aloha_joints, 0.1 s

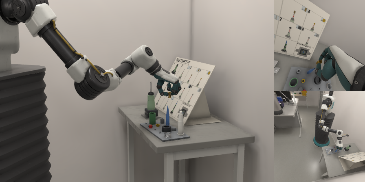R joints 8 36 94 2 -77 69, 468 -525 142, 16 0 -99, 45 -89 7, 3, tips 18 33 106, 18 59 108, 6 45 63, -10 42 56, -22 42 51. Torso joints 388. Base. Camera -945 -1038 468, 89 42 -20, 43 -90 -1
[0.148, 0.634, 1.636, 0.034, -1.336, 1.198, 0.03, 0.018, 0.033, 0.106, 0.018, 0.059, 0.108, 0.006, 0.045, 0.063, -0.010, 0.042, 0.056, -0.022, 0.042, 0.051, 0.388, 0.000, 0.000, 0.000]

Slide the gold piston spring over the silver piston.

[0.292, 0.498, 1.602, -0.080, -1.424, 1.108, 0.00, 0.018, 0.037, 0.104, 0.019, 0.054, 0.106, 0.006, 0.044, 0.063, -0.011, 0.043, 0.056, -0.022, 0.042, 0.051, 0.388, 0.000, 0.000, 0.000]
